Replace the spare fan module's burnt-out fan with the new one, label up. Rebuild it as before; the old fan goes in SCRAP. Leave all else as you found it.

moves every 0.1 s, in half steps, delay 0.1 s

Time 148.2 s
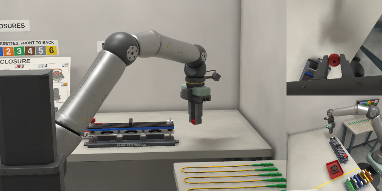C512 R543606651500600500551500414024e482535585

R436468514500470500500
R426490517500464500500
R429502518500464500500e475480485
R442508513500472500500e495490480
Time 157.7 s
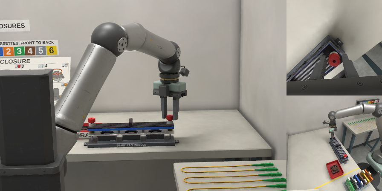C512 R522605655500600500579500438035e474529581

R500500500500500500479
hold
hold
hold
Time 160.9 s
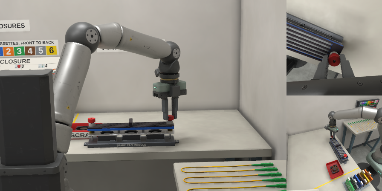C512 R522605656500600500593500536025e454529598

R500500500500610500500
R500500500500610500500
R500500500500602500500
R500500500500588500500
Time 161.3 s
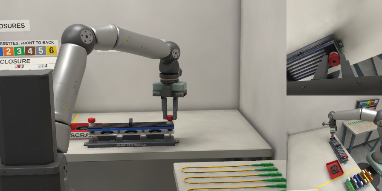C512 R522605656500600500590500456025e451530602

R500500500500574500500e482512524
R500500500500546500500
hold
hold
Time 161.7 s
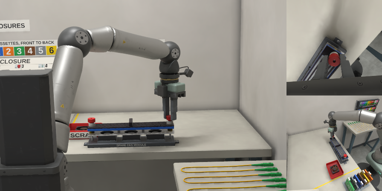C512 R522605656500600500562500421025e447532606

R500500500500500500510
hold
R500500500500494500500
R500500500500464500500
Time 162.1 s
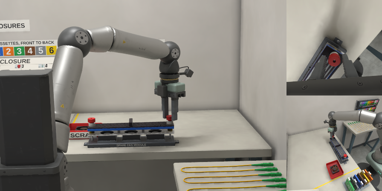C512 R522605656500600500563500422035e447532606

R500500500500428500500
R500500500500406500500
R500500500500396500500
R500500500500392500500
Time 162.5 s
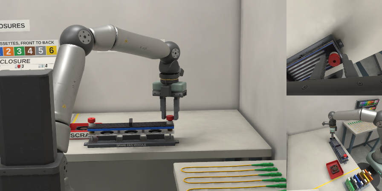C512 R522605656500600500597500477035e450530602

R500500500501390502500
R500500500501390502500
R502500499500392500500
R500500500500392500500
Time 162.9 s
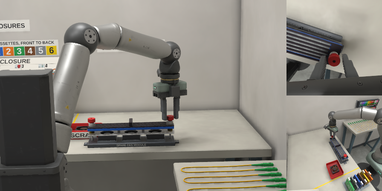C512 R522605656500600500582500557035e454529598

R500500500500392500500
R500500500500390500500
R500500500500390500500
R500500500500392500500
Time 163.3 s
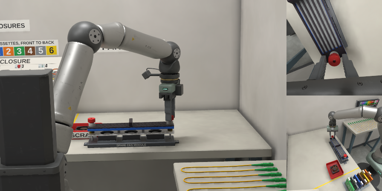C512 R522605656500600500514500599035e457528595

R500500500500392500500
R500500500500390500500
R500500500500390500500
R500500500500392500500
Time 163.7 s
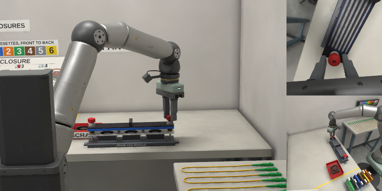C512 R522605656500600500436500577035e460528592

R500500500500392500500
R500500500500390500500
R500500500500390500500
R500500500500392500500
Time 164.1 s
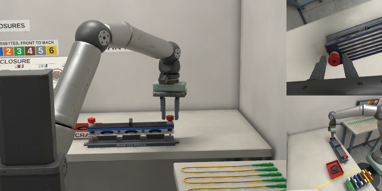C512 R522605656500600500400500504035e463527589

R500500500500392500500
R500500500500390500500
R500500500500392500500
R500500500500392500500
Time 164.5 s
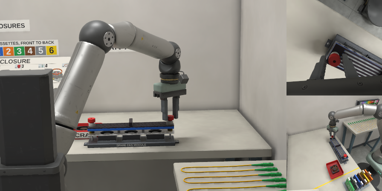C512 R522605656500600500423500437035e465527587

R500500500500392500500
R500500500500390500500
R500500500500390500500
R500500500500392500500
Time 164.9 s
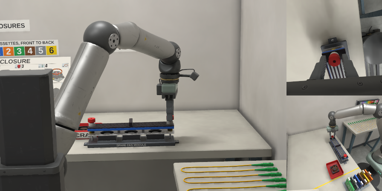C512 R522605656500600500495500400035e469528585

R500500500500392500500
R500500500500400500500
R500500500500412500500e519502484
R500500500500442500500
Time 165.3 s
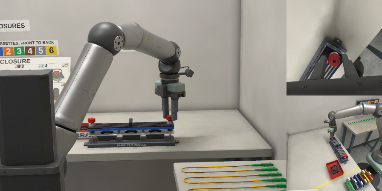C512 R522605656500600499566500425035e472528583

hold
R500500500500496500500
R500500500500500500479
R500500500
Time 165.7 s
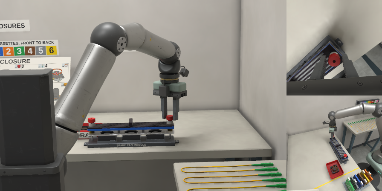C512 R522605656500600499579500438035e474529581

hold
hold
hold
R500500500502528499500
R500500500502566499500
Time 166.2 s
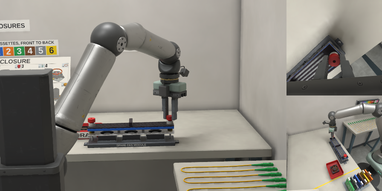C512 R522605656500600500573500432024e473528581

R500500500500592500500
R500500500500602500500
R500500500500606500500
R500500500500610500500
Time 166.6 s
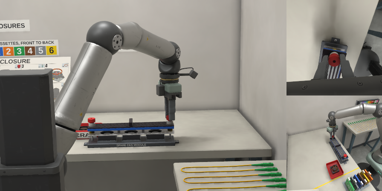C512 R522605656500600500518500402024e471528583

R500500500500610500500
R500500500500608500500
R500500500500608500500
R500500500500610500500e490500507
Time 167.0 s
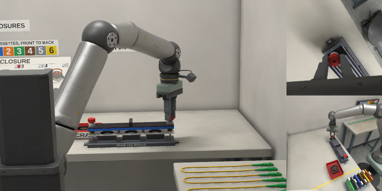C512 R522605656500600500439500421024e468527586

R500500500500610500500
R500500500500608500500
R500500500500608500500
R500500500500610500500
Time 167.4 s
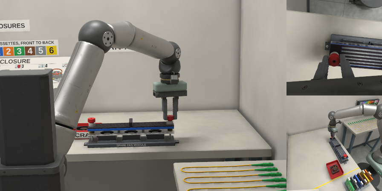C512 R522605656500600500400500502024e464527589

R500500500500610500500
R500500500499608498500
R500500500499610498500
R500500500500610500500
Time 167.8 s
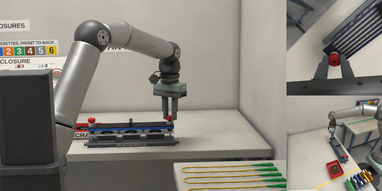C512 R522605656500600500427500568024e462527591

R500500500500608500500
R500500500500608500500
R500500500500610500500
R500500500500610500500
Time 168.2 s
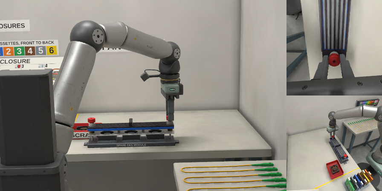C512 R522606656500600500512500599024e458528594

R500500500500608500500
R500500500500608500500
R500500500500610500500
R500500500500610500500
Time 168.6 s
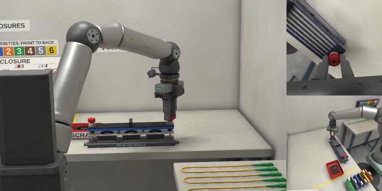C512 R522606656500600500575500566024e455528597

R500500500500608500500
R500500500500610500500
R500500500500610500500
R500500500500608500500
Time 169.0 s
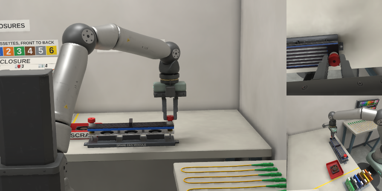C512 R522606656500600500598500479024e451530602

R500500500500598500500e491506513
R500500500500588500500
R500500500500566500500e482512524
R500500500500534500500
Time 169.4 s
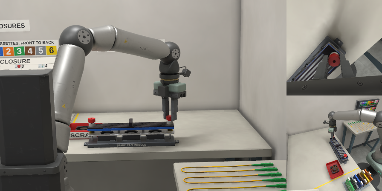C512 R522606656500600500568500427024e449531604

hold
hold
R500500500500498500511
hold
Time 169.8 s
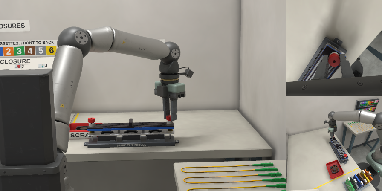C512 R522606656500600500562500421024e447532606

hold
hold
R500500500500496500500
R500500500500466500500
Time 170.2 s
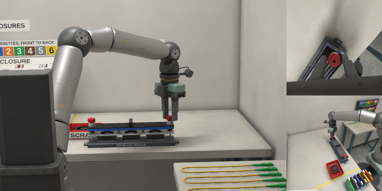C512 R522606656500600500563500422035e447532606

R500500500500430500500
R499500498500406500500
R500500500500394500500
R500500500500392500500
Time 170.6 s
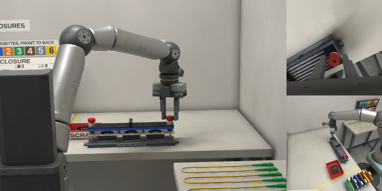C512 R521606656500600500597500477035e450530603

R500500500500390500500
R500498500500390500500
R502500499500392500500
R500500500500392500500
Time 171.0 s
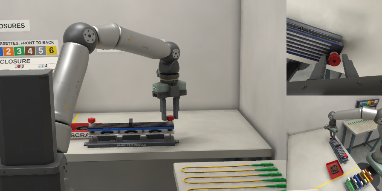C512 R522606656501600500583500556035e453529599

R500500500500390500500
R500500500498390501500
R500500500498392501500
R500500500501392502500
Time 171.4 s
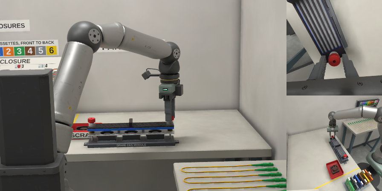C512 R522606656500600500514500599035e457528595

R500500500500392500500
R500500500500390500500
R500500500500390500500
R502500499500392500500
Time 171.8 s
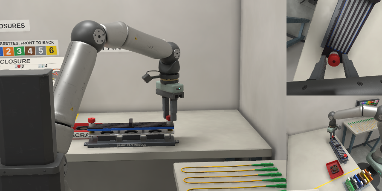C512 R522606656500600500436500577035e460527592

R500500500500392500500
R500500500500392500500
R500500500500392500500
R500500500500390500500
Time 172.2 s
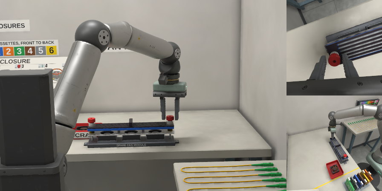C512 R522606656500600500400500505035e463527590

R500500500500390500500
R500500500500392500500
R500500500500392500500
R500500500500392500500
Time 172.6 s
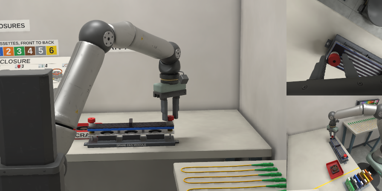C512 R522606656500600500429500429035e466527587

R500500500500390500500
R500500500500390500500
R500500500500390500500
R500500500500392500500
